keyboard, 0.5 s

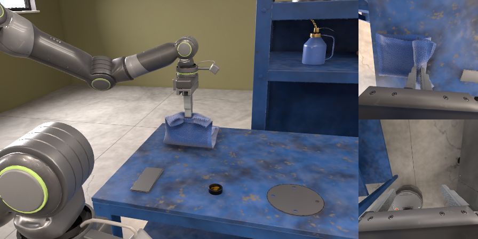R -123 339 245, 0 100 0, -29 0 -96, 110. L 18 339 980, 1 100 0, -27 0 -96, 9. Camera 453, -1 35 94, 100 4 0

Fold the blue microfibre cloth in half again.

L> d18 f17 w62 x4
